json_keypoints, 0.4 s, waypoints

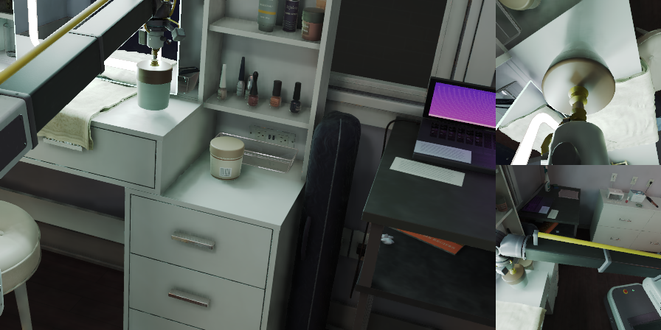R 212 949 288, 0 0 -100, -46 -89 0, 0. Camera 541 -624 811, -4 90 -44, 99 9 9
{"arm": {"points": [211.2, 949.1, 408.1, 216.2, 958.2, 288.1, 207.0, 940.4, 288.1]}}

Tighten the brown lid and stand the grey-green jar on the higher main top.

{"arm": {"points": [207.6, 950.1, 387.0, 212.4, 959.2, 267.0, 203.2, 941.4, 266.9]}}
